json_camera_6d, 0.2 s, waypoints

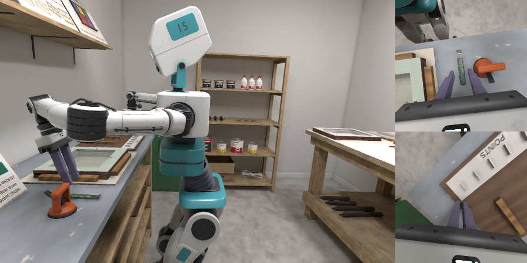R -469 2 1684, -4 98 21, -72 11 -69, 9. L -427 161 797, 25 94 22, 6 21 -98, 42. Base. Camera 412, 4 -98 -21
{"right": {"position": [-0.469, 0.002, 1.684], "rotation": [0.694, 0.182, -0.697, -0.719, 0.115, -0.686], "gripper": 0.009}, "left": {"position": [-0.427, 0.161, 0.797], "rotation": [0.966, -0.260, 0.005, 0.061, 0.207, -0.976], "gripper": 0.042}, "base": [0.000, 0.000, 0.000]}

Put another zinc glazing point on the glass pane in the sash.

{"right": {"position": [-0.468, -0.014, 1.678], "rotation": [0.694, 0.182, -0.696, -0.718, 0.115, -0.686], "gripper": 0.009}, "left": {"position": [-0.427, 0.161, 0.797], "rotation": [0.966, -0.260, 0.005, 0.061, 0.208, -0.976], "gripper": 0.042}, "base": [0.000, 0.000, 0.000]}
